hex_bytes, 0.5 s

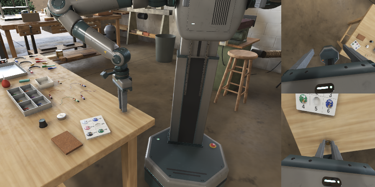R -83 506 807, 0 100 0, -45 0 89, 25. L 161 13 419, 0 100 0, -99 0 17, 128. Camera 528, 0 47 88, 100 -1 0

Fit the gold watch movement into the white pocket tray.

C7E60A77C800800800D87800800800800800800000
